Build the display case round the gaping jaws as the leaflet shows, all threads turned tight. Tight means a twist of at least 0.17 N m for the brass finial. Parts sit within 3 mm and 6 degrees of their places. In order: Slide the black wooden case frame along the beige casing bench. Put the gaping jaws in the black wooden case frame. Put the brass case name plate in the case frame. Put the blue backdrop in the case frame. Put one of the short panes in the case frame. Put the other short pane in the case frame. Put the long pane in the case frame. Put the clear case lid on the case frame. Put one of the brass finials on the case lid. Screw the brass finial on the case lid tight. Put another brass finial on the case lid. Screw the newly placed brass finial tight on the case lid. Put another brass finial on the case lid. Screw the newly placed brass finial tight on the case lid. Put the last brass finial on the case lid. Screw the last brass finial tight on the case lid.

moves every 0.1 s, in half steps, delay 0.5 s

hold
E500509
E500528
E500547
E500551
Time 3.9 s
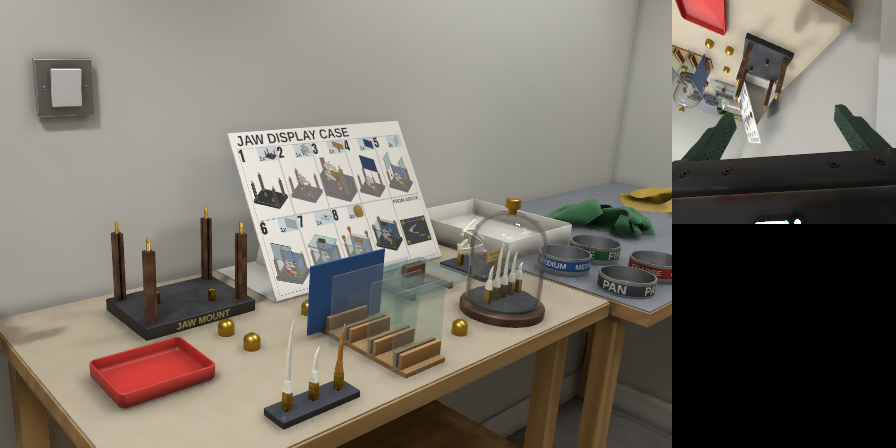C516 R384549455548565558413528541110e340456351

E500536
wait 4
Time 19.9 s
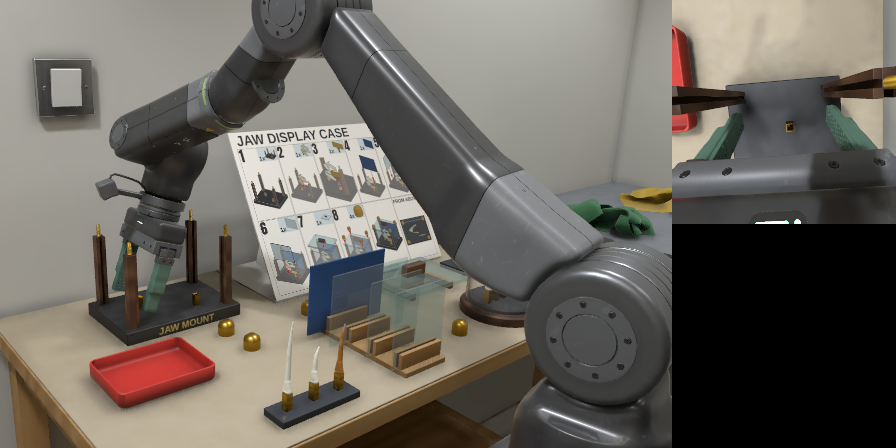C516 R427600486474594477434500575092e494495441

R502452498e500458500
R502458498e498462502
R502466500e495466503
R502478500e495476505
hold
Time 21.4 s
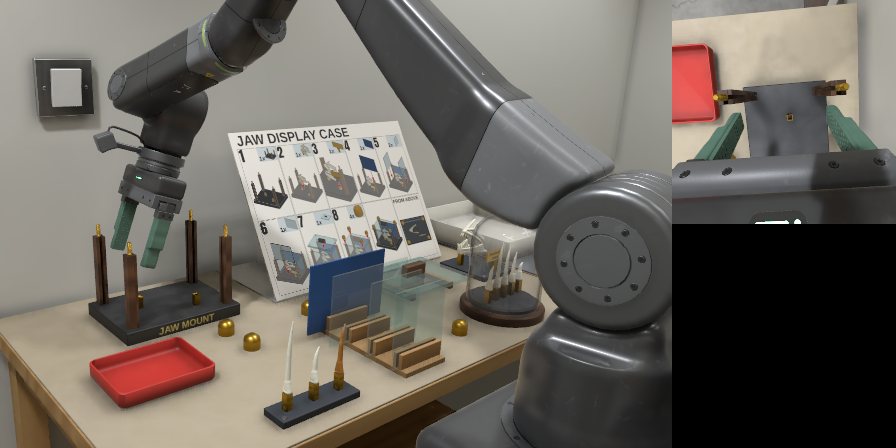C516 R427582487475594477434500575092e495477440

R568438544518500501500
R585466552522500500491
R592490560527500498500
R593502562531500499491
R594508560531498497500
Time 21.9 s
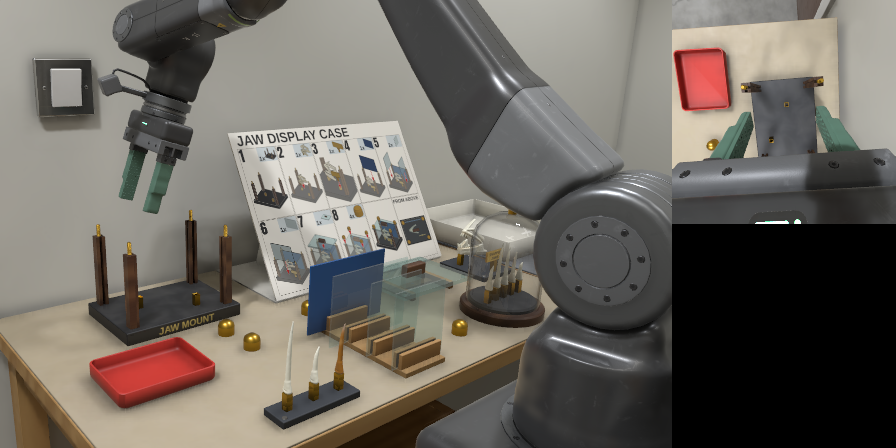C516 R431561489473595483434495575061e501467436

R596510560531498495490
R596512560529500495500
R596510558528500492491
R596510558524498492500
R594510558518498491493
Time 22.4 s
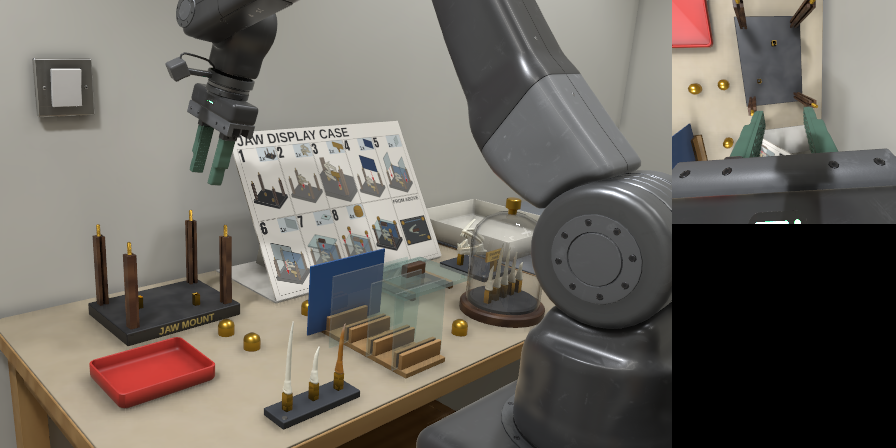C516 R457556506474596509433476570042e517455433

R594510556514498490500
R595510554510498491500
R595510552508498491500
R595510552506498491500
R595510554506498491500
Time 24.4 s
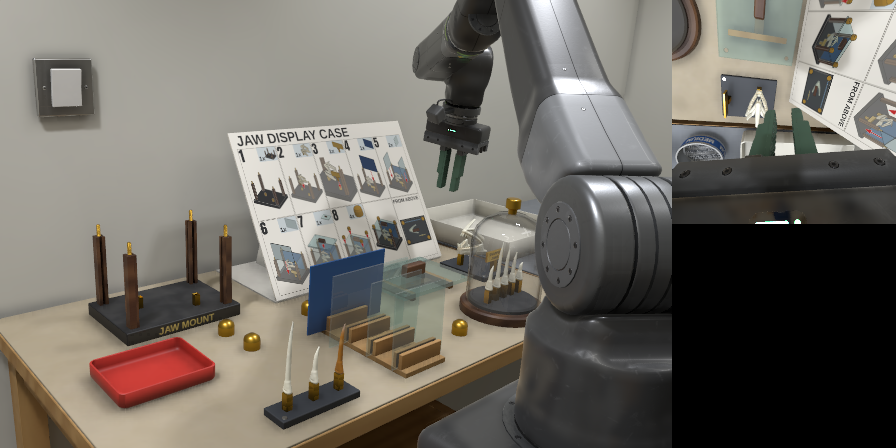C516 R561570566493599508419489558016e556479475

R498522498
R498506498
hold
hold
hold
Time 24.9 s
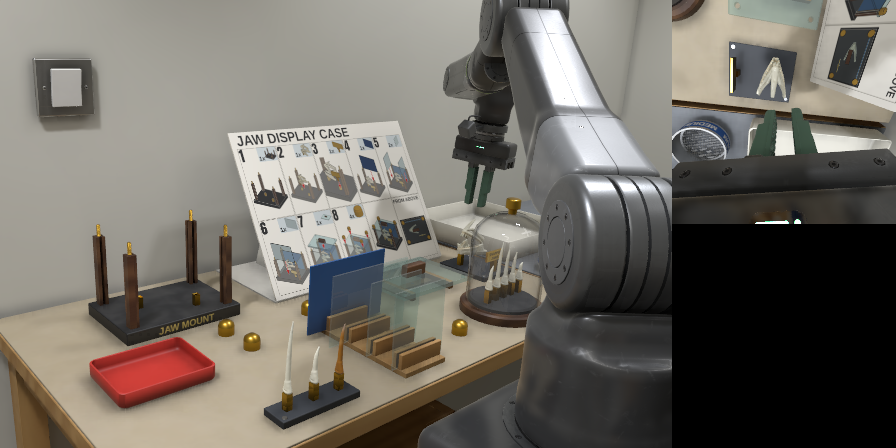C516 R572581573491600501419492558016e562494485

hold
hold
R499496496
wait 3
R498512500
R498528500
R496542499
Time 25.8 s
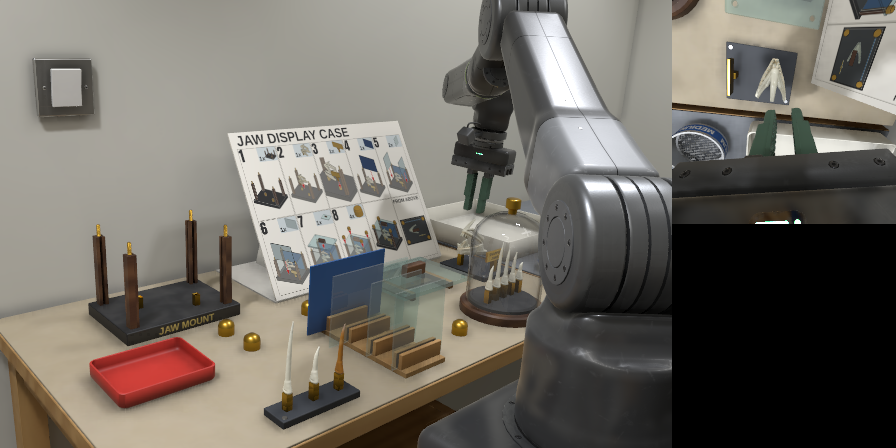C516 R571582573491600502419492558016e562494485

R496550499
R494552499
R494550499
R496536497
R498524498500500500484
R498510498
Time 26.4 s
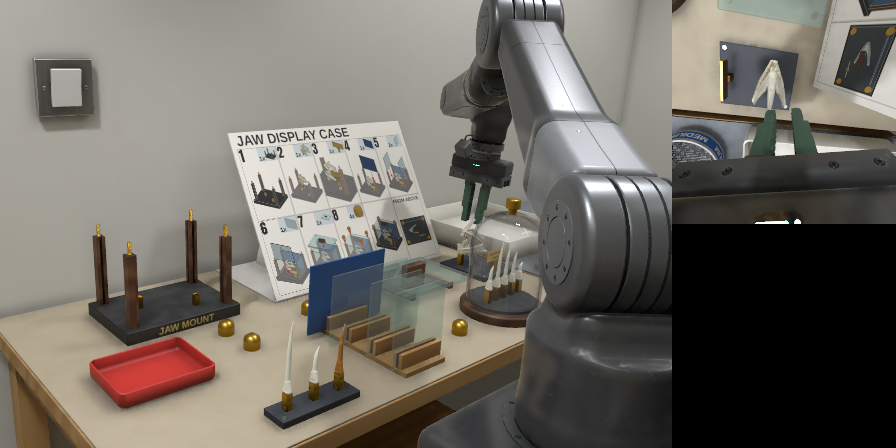C516 R571591573491600501419492558016e561499487

hold
hold
hold
hold
hold
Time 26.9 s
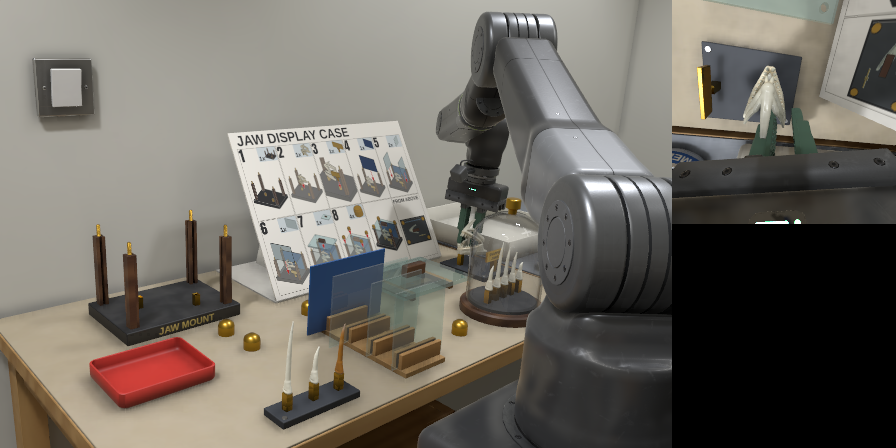C516 R570600573491600501419492558016e561503489

R499482496503500496500
R499466496505500495500
R497452495507500495500
R491446492505500497500
R476430484505500497500
R458420475509500497500
R435432465512500498500
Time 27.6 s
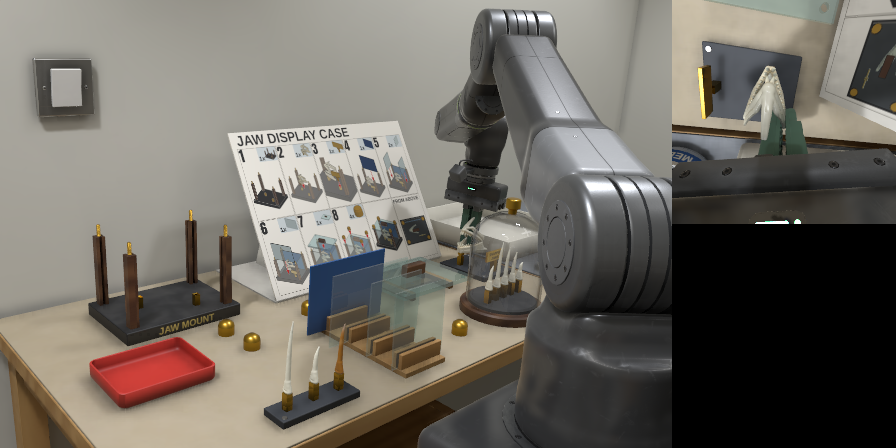C516 R570597573494600503418493557004e560500487

R418456456516500501500
R408472455520500501500
R404478454524500502500
R403480452524500504500
R403480452521500506500
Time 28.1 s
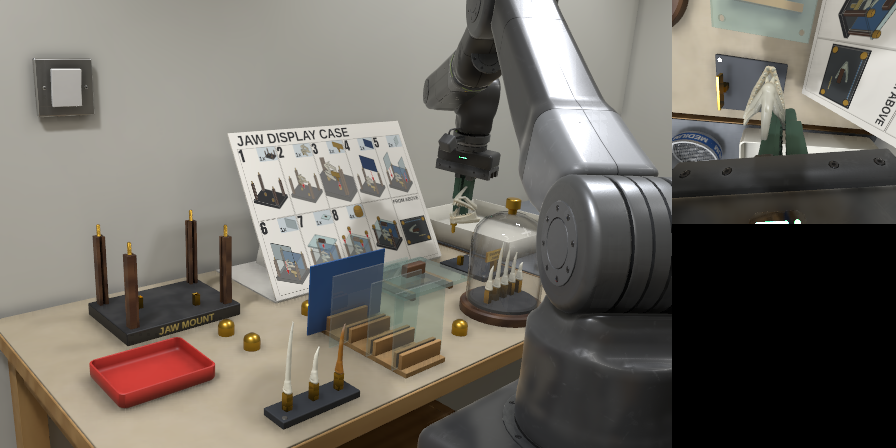C516 R560580568497599511418491557004e554483478

R405482452517498507500
R403482452513498508500
R403482450507498509500
R403482448501498508500
R404482446499498508500
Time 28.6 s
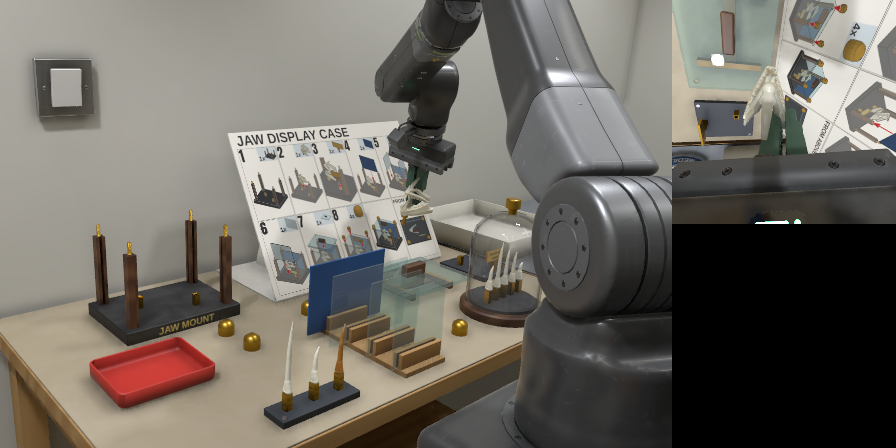C516 R534574556494595531419477554004e542466462

R404482446497498508500
R404482446497498508500
R403482448497498508500
R403484448497498508500
R403484448497498508500
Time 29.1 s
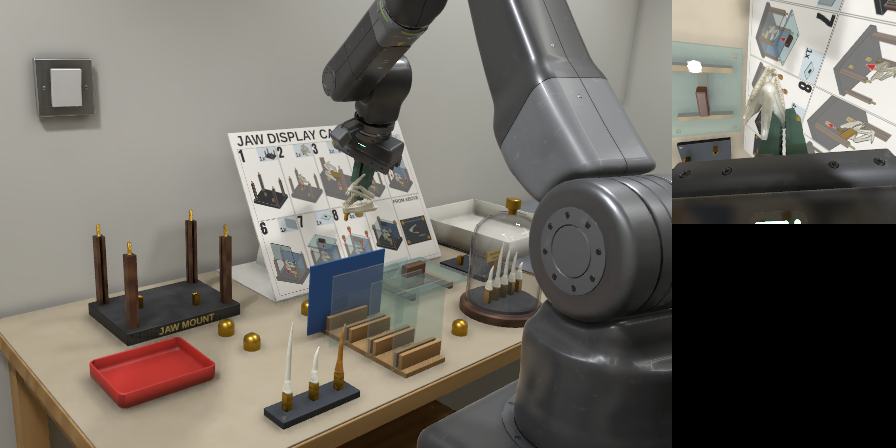C516 R507570543487592537420468551004e532459450

R403482448495498505500
R405482446495498505500
R405482446493498505500
R405482446489498502500
R406486444485500495500
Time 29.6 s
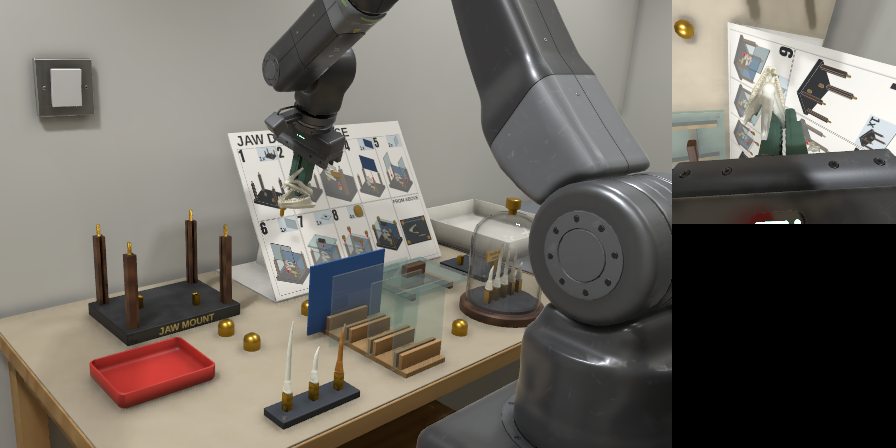C516 R480566528480592534421465551004e523457441

R408492442481500491500
R412506445480498489500
R419524448480498487500
R436554457482500485500
R455580468486500486500
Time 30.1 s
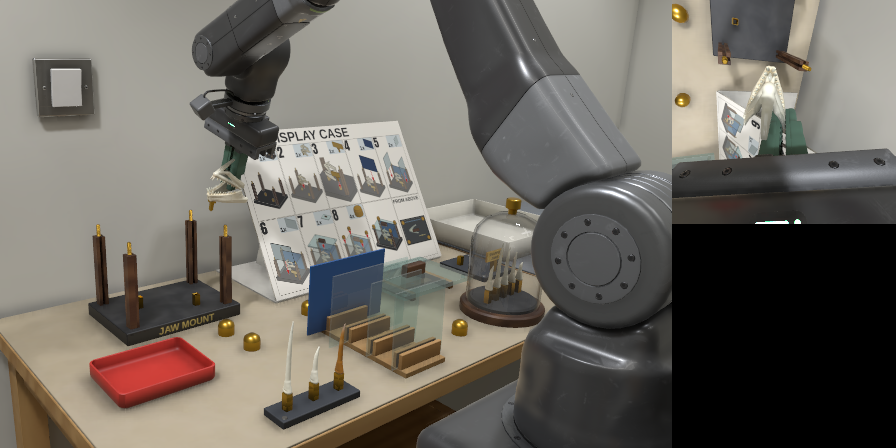C516 R454561514479595525421469553004e512458434

R477596482489500490500
R493598493493500493500
R502578498
R502552498
R504522499
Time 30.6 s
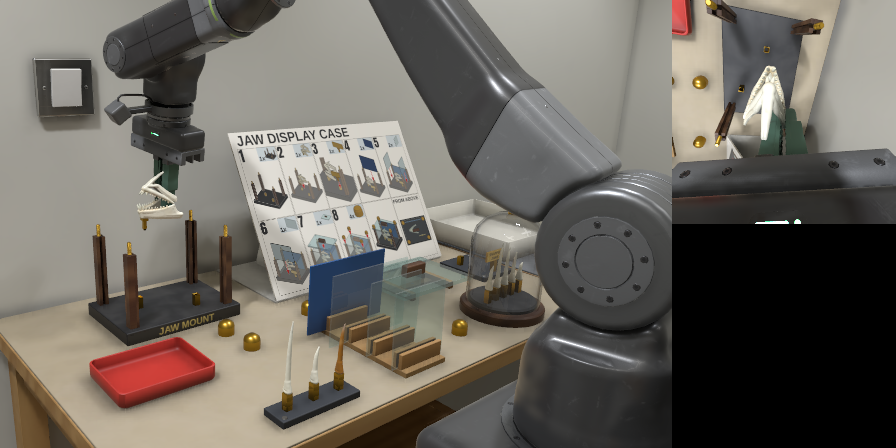C516 R434572501492599508418489556004e495473436

hold
R502498500
hold
hold
hold
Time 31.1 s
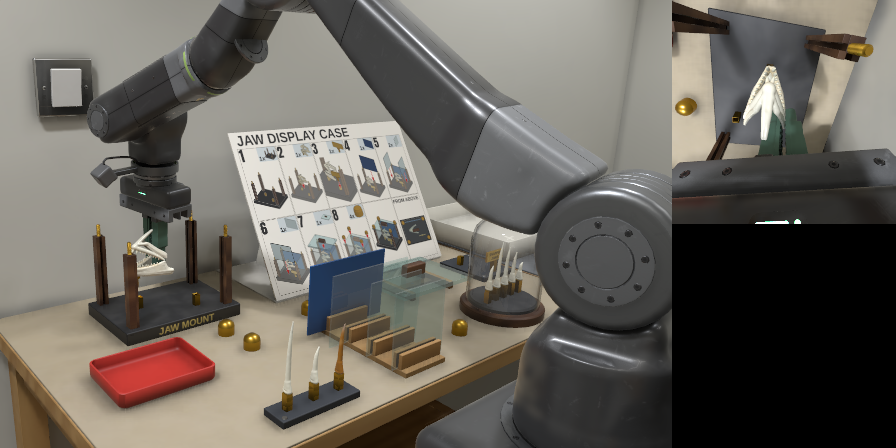C516 R432591500496600505418493556004e489483439

R504498501
hold
R504498501
hold
hold
hold
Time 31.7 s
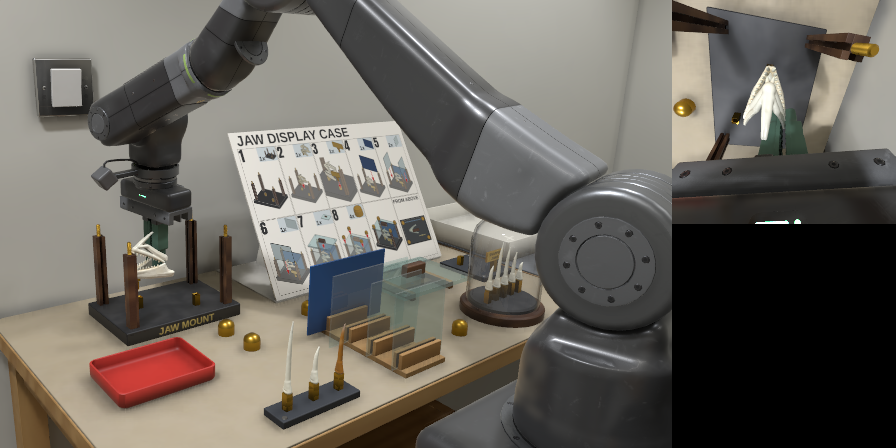C516 R433591500496600505418493556004e489483440

R502500498
R502504498
R502508498498500500500
R502510500
R502508500
R502508498
R502508498
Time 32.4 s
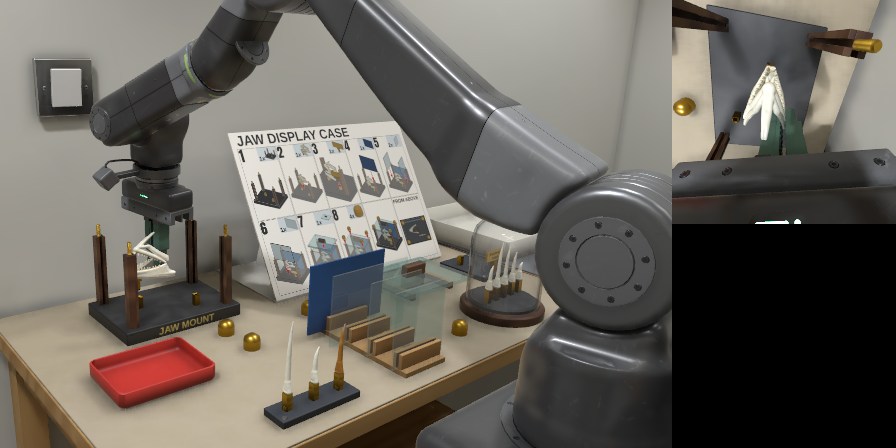C516 R433591501496600505418493556004e489483440

R502508500
R502508500
R502510498
R502510498
R502508498
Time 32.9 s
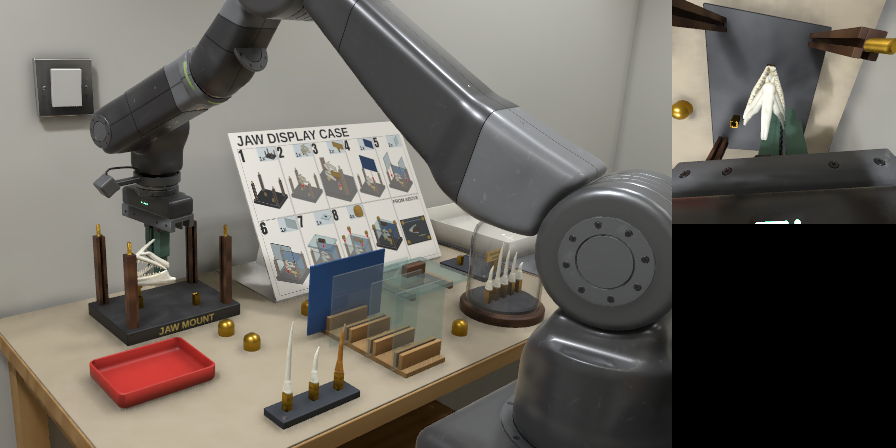C516 R433594500496600505418494556004e488485441

R502506500
hold
hold
R502500498502500500512
hold
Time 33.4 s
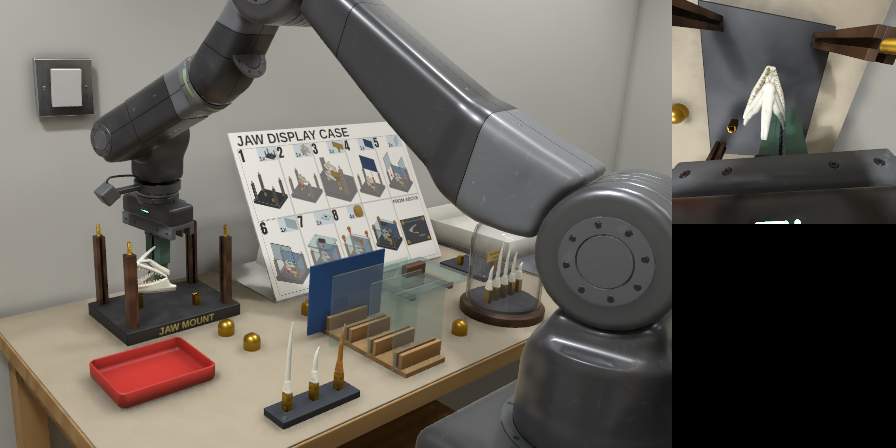C516 R433597501496600505418494556004e487486441

R502500498500500500500
hold
hold
hold
hold
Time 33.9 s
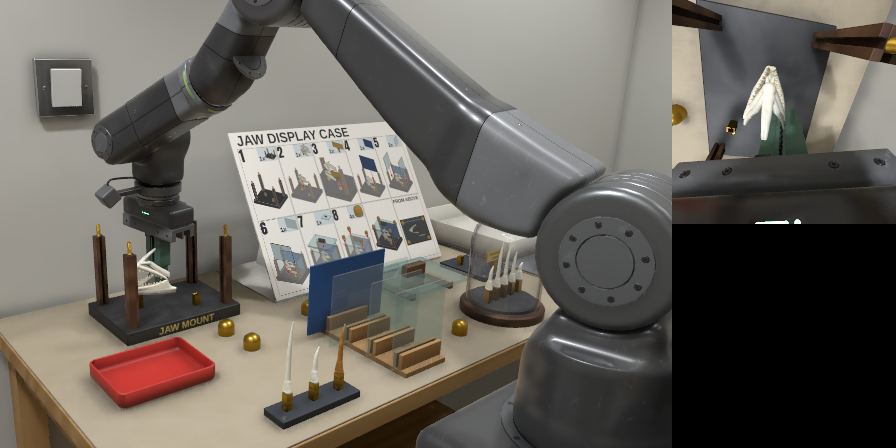C516 R433598501495600505418493556004e487486441

hold
R502480498
R502458498
R505440497
R509428497
R518414501502500502500
R529406507505502507503
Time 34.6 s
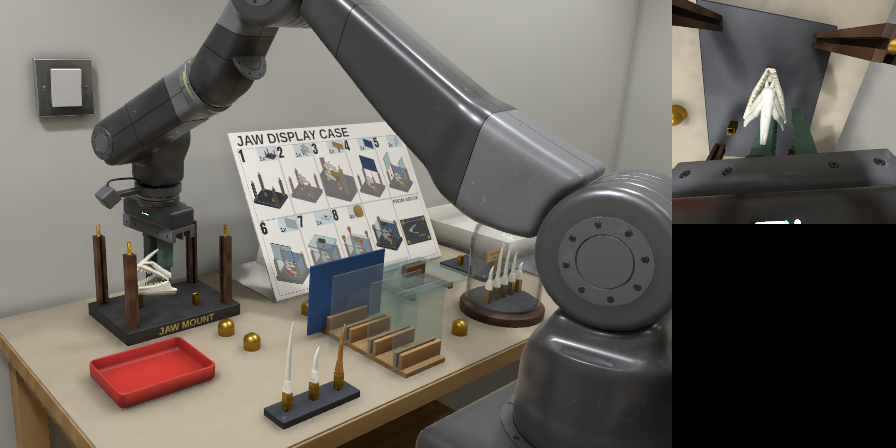C516 R433597500496600505418494556016e488486441

R550418516511502510500
R571440526514502512500
R586466534516502515500
R593488540518504515500
R594500542520506513500
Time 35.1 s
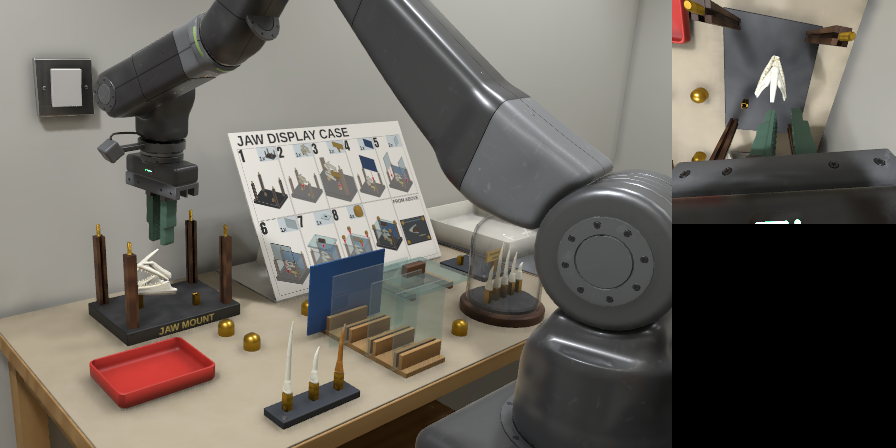C516 R437576501493600507418491557016e496473437

R594504542518506511500
R597506540515506507500
R599508541512506502503
R597508538509506497500
R597510536505508495500
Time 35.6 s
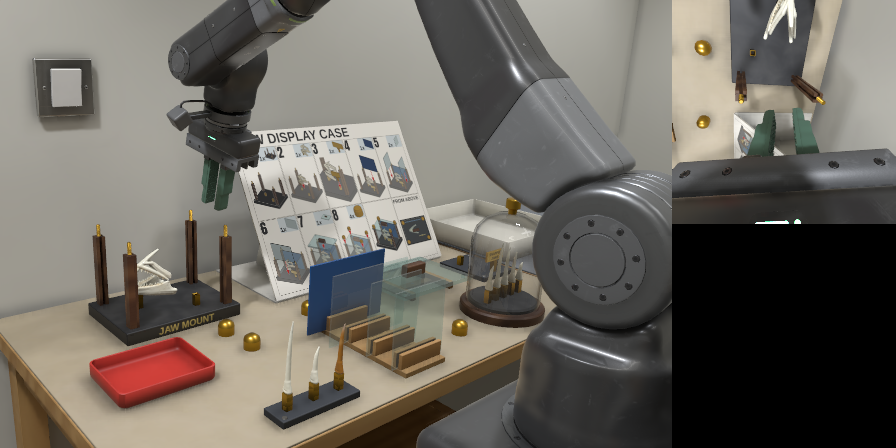C516 R457568509482596521422473556019e510460435

R599508537503508494500
R599508537503508494500
R599508537503506494500
R599508537501506494500
R599508537501508494500
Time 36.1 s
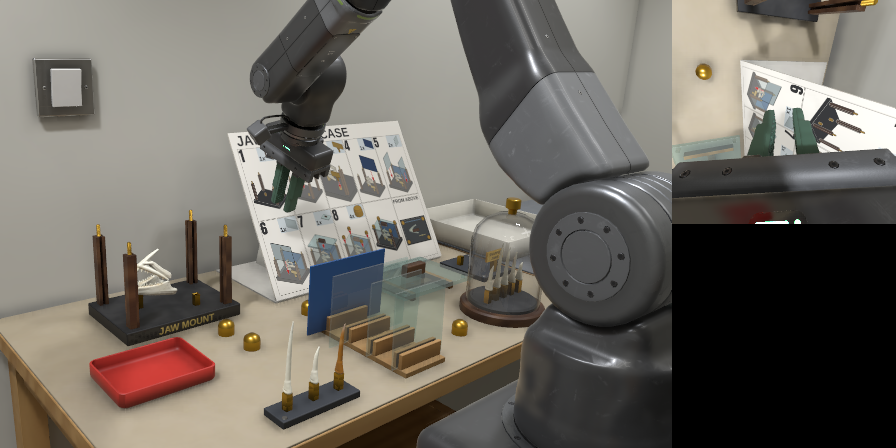C516 R483570521480592533426464557019e523455438

R597508536503508494500
R597508536501506494500
R600508535497506493500
R600510533493508493500
R598508532487508492500
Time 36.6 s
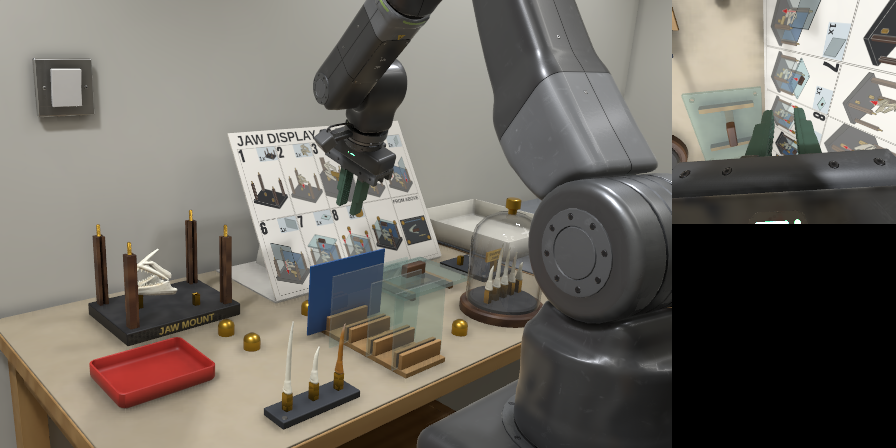C516 R511573531487593535428467561022e533455444

R598510530481506493500
R598510530477506494500
R599510528473506493500
R597508526472504495500
R595508528476502498500
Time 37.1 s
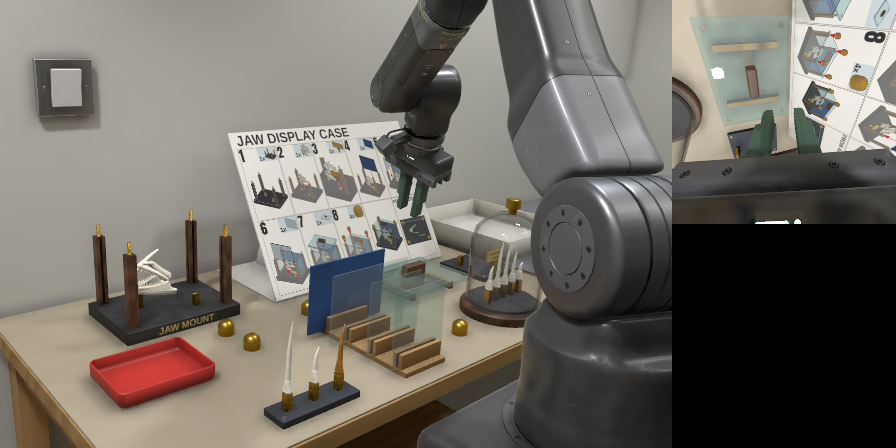C516 R538576541494594533431473567022e543458453

R589512527480502499500
R571530522486502500500
R550546514
R525548506498502500500
R508538501
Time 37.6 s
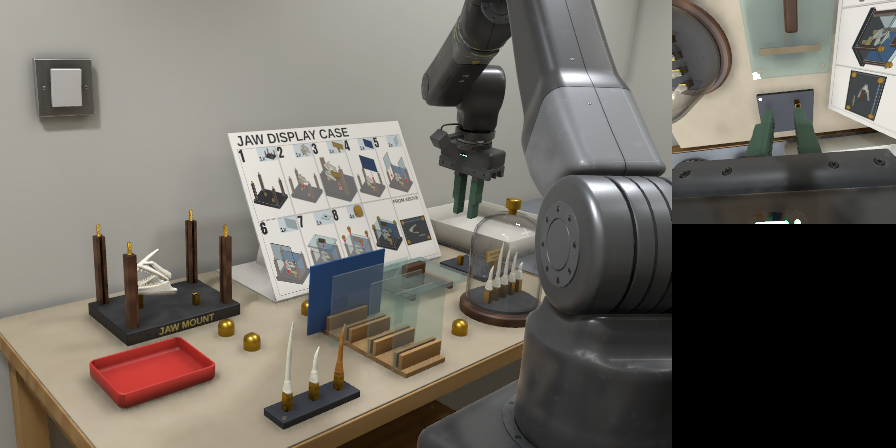C516 R568579551500600507433495574022e557471469

R500522498
hold
hold
hold
hold
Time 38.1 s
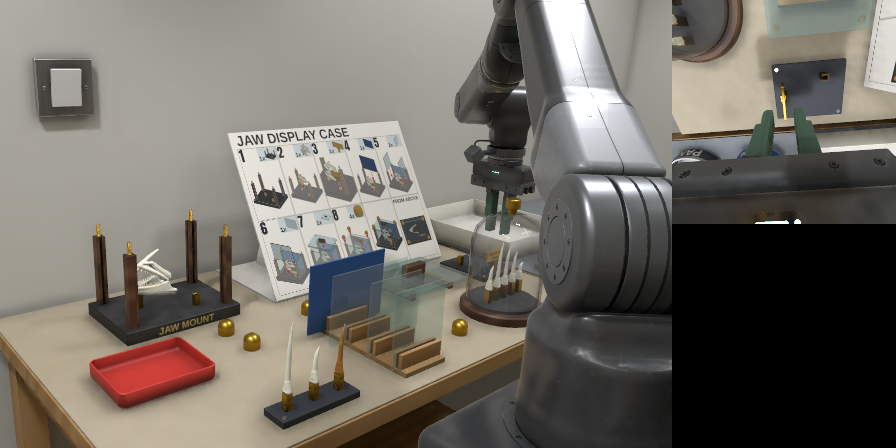C516 R580590555500600500434500576022e563482478

hold
R498498498
R496498497
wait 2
R501498496
hold
R500504498
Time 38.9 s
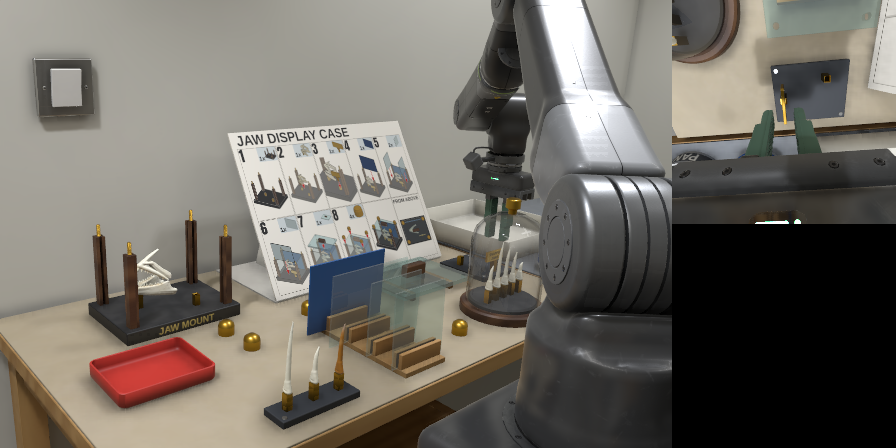C516 R579591555500600500434500575022e563482478

R500514498
R501526496
R501534496
R500532498
R500524498
R500514498500500500478
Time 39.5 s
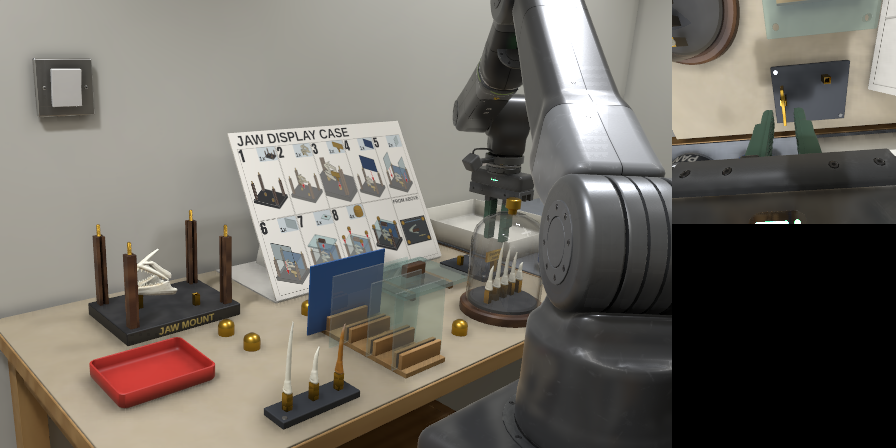C516 R579593555500600500434500575022e563483479

hold
hold
hold
hold
hold
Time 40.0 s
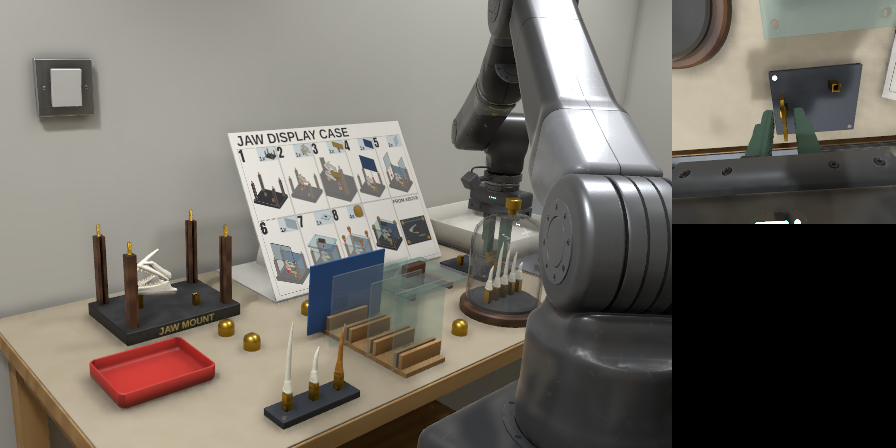C516 R580600555500600500434500576022e563487481

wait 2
R498484498
R498466498
R499450496
R491444492
R470442485
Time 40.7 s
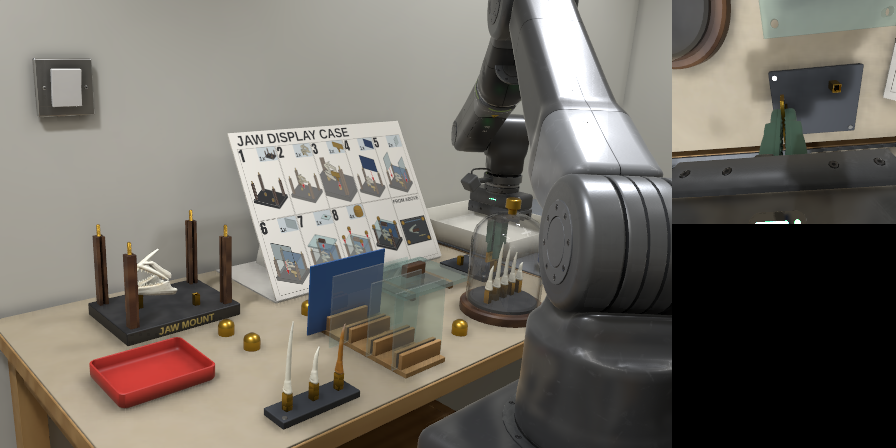C516 R580600555500600500434500576003e563488481

R446446473
R423458461
R410470455
R404478454
R402478454502500500500
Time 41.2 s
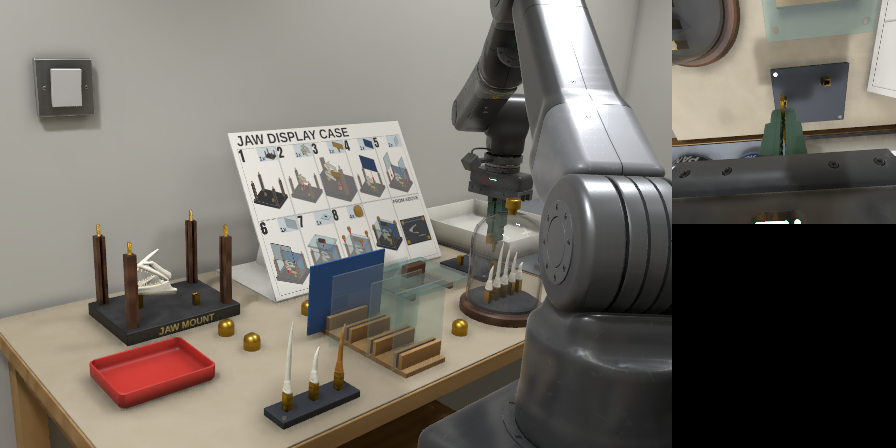C516 R576588554500600500434500575003e562480476

R402478454506500501500
R404478456512500502500
R404478458519500505500
R401476459527500508500
R401476459531498511500
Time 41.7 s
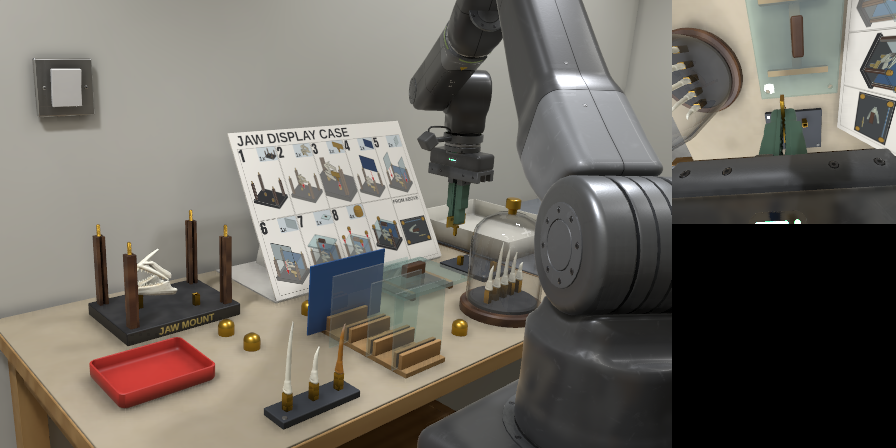C516 R552580543500600501434500576003e549468466

R401476459528498513500
R399476459524498514500
R400476457518498515500
R402478456508498511500
R402478456502498511500
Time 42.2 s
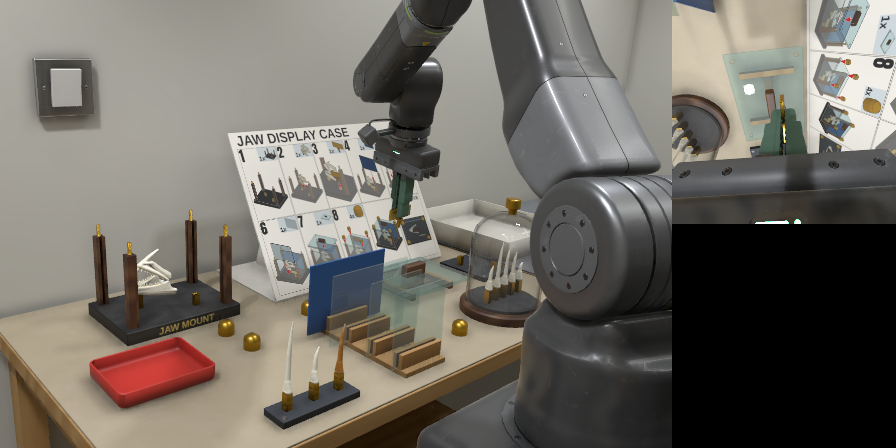C516 R525574531495598521435481573003e538457450

R400478453499498508500
R403478452497498508500
R403478452495498507500
R402478454495498507500
R405480452491498503500
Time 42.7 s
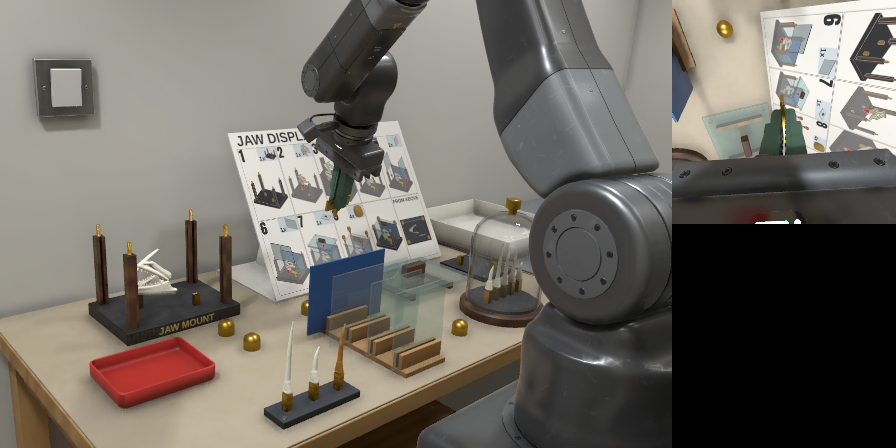C516 R497568520484593534437464569003e530451437

R405484450486498498500
R409500449479498492500
R417522452474500486500
R434554459473500479500
R455580468473500477500
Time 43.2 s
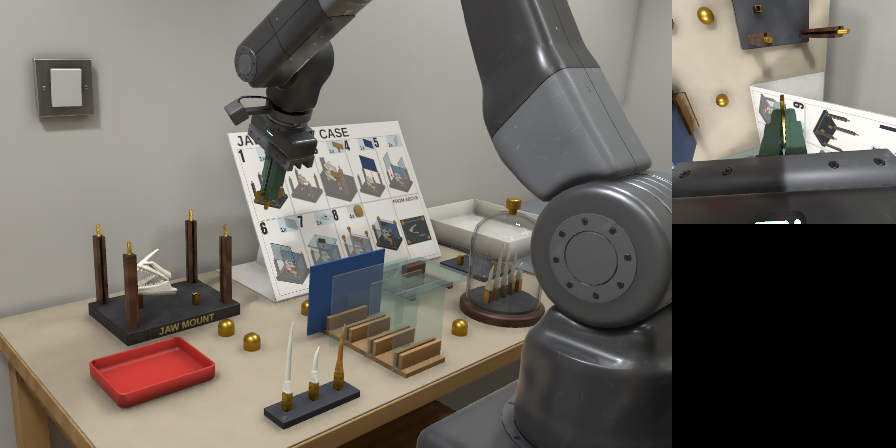C516 R473563509479593530438464569003e524450430

R479594480479500482500
R495596491486498488500
R503576496
R504550499498500498500
R504522499
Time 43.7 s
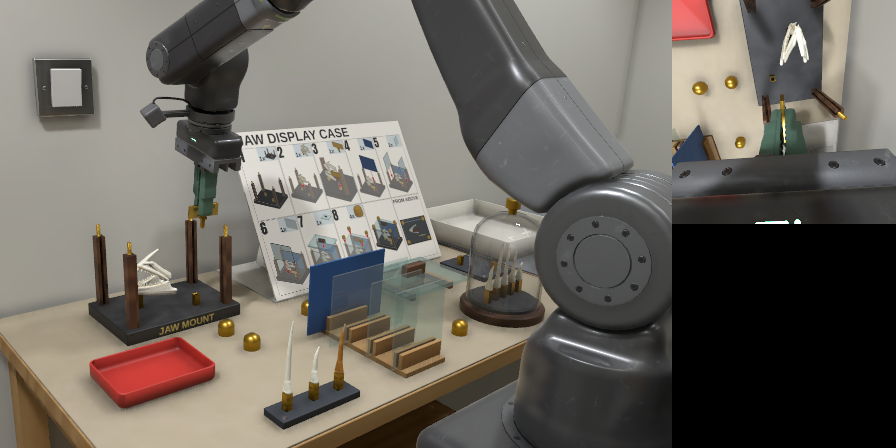C516 R451571496492599509434488574003e508459431

R502506500
hold
hold
hold
hold
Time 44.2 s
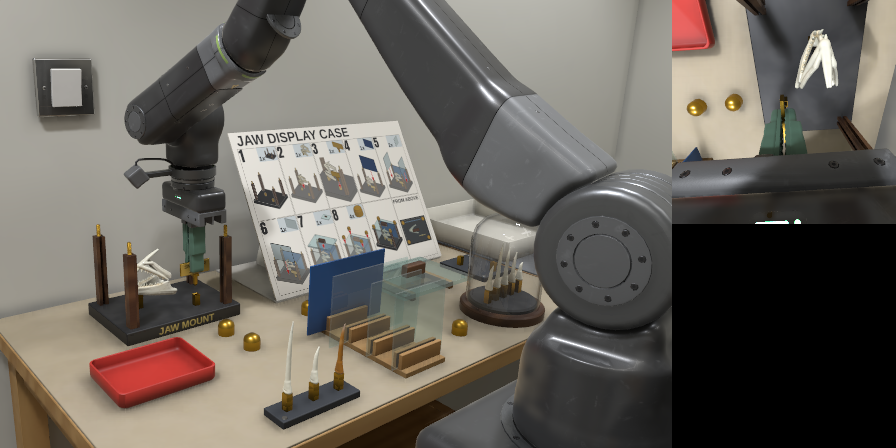C516 R449591494500600499433501575003e496475439

hold
R504498501
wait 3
R502500498
R502506498
R502508498
R500508498502502500500
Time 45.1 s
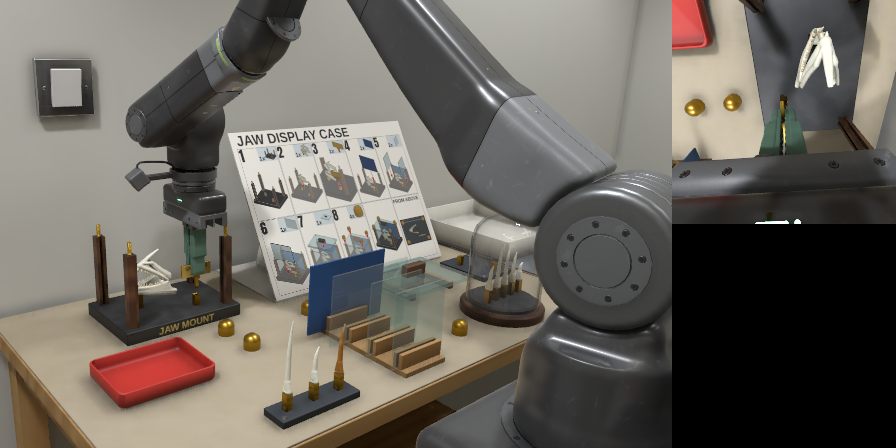C516 R449591495500600499433500575003e496475439

R500508500
R502510500
R502510500
R502508498
R502508498
R502510498
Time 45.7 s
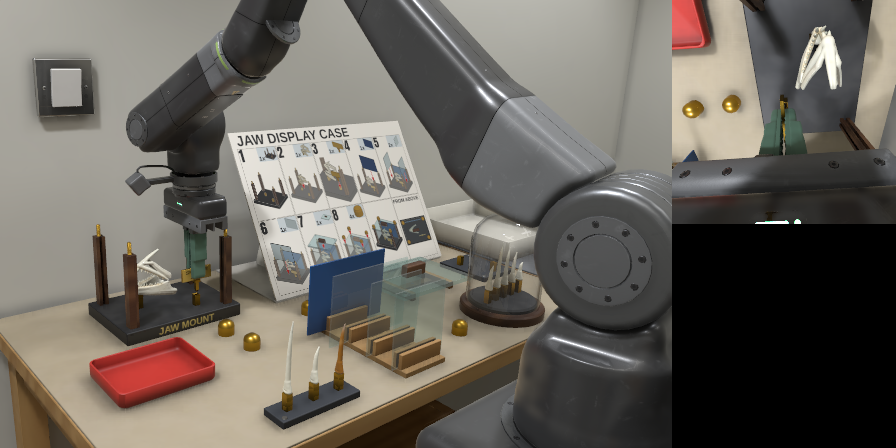C516 R449593495500600500434500575003e495476439

R502510498
R502508498
R502506498500500500515
hold
hold
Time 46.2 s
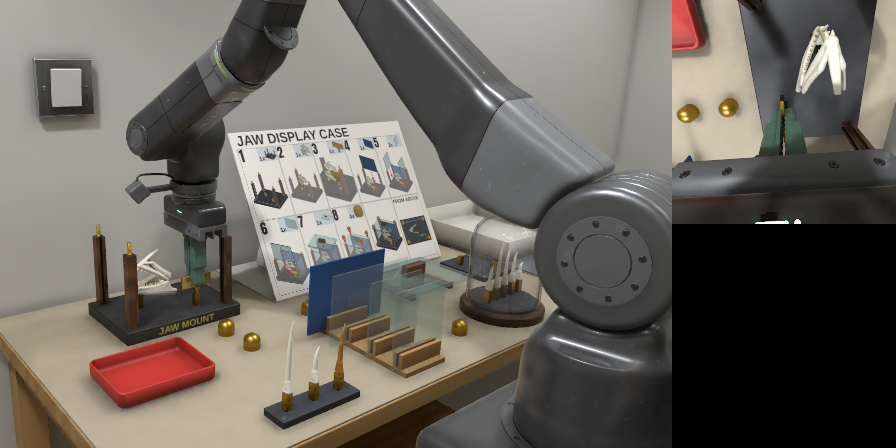C516 R449596495500600500434500575003e494477440

hold
hold
hold
hold
hold
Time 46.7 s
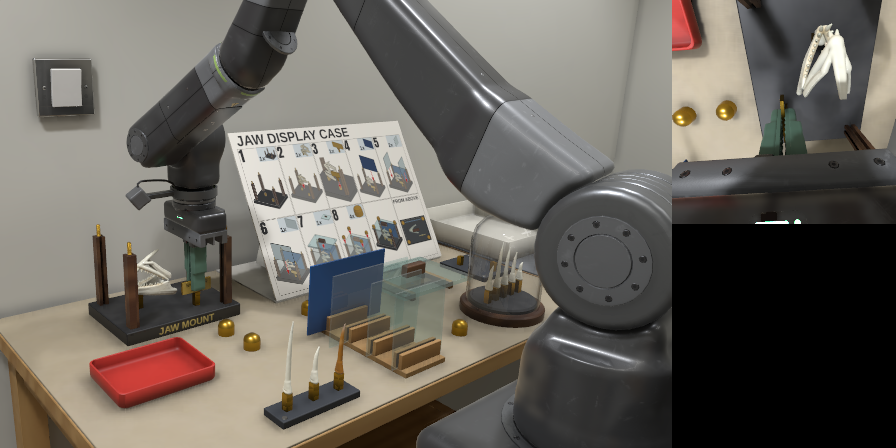C516 R449598495500600500434500575003e494478440

hold
R502480500
R502464498
R508456491502500502500
R515456482503500505503
R532458467512500514500
R550464454520500524504
R568462458528500527500
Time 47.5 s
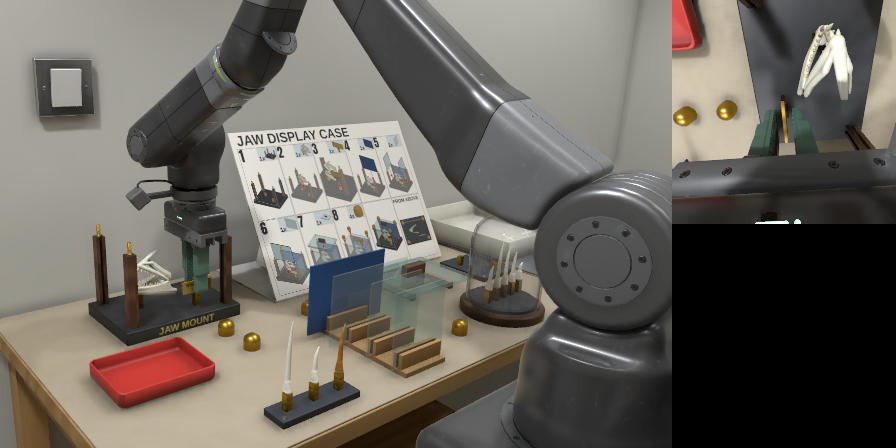C516 R449596495500600500434500575018e495476439

R577460476528500525500
R586460496520500515500
R591460513510500504500
R594462519505502497500
R594462518503502494503
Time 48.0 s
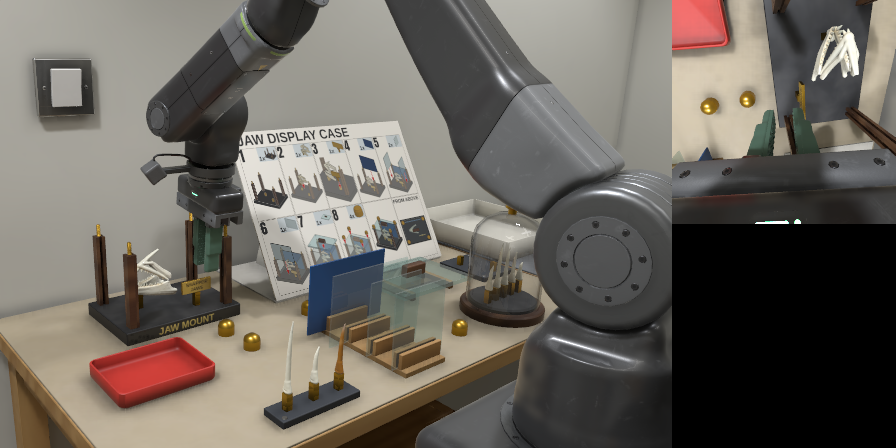C516 R458585487487598512435483574022e508458428

R595462516494502487500
R597464514485502481500
R591468511475500478500
R584476506467500476500
R564500504473500481500
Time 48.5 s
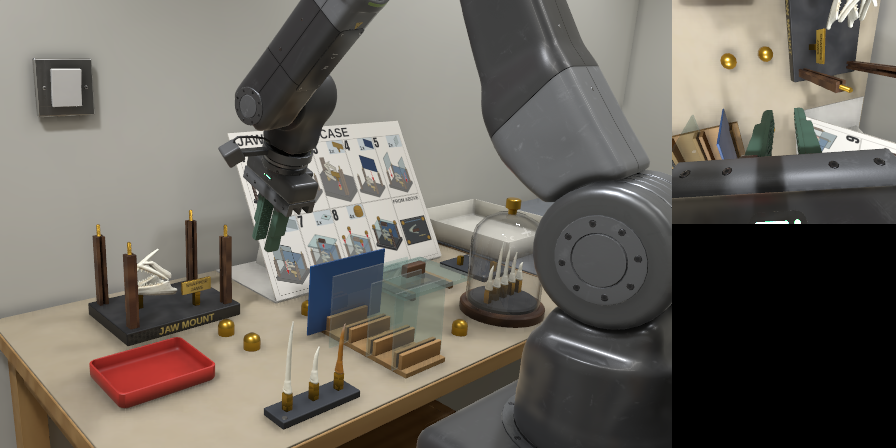C516 R479575488479595525438467571022e523448424

R544524503482500489500
R524536500491500494500
R508536499496500497500
R502522498
R500506498
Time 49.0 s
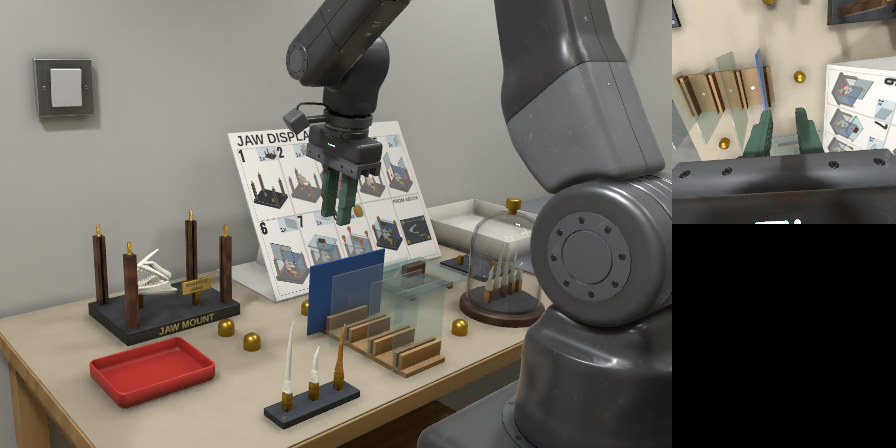C516 R506566491496600506434493575025e535445426

hold
hold
hold
hold
hold
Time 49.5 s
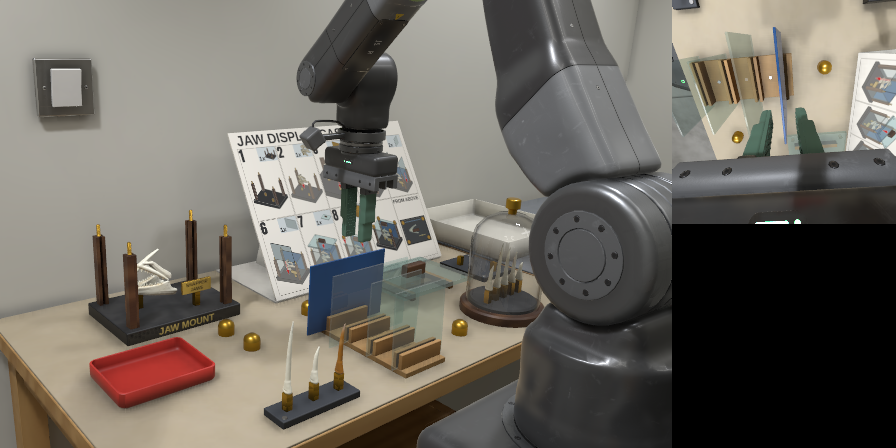C516 R511574492500600500434500575025e532448432

R500500498
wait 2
R500498498
hold
R500506498
R502520498
R502534498
